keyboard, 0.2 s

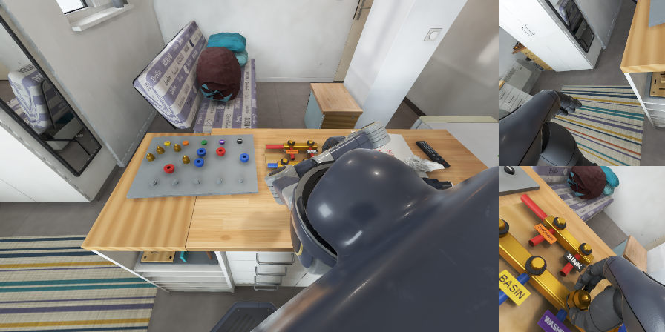R 328 564 548, -1 100 -1, -20 1 98, 23, tips 15 28 124, 23 66 125, 6 67 125, -10 40 61, -21 40 56. L -509 483 -36, 0 100 0, 71 0 -71, 96, tips 15 12 123, 21 -106 124, 4 -106 125, -13 -107 122, -28 -104 102. Base. Head -45 48. Camera 1548, 0 74 67, 100 0 0

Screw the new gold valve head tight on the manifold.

R> f1 e18 x15 thumb 0 1 0 index 0 -1 0 middle 0 -1 1 ring 0 0 -3 little 0 0 -2
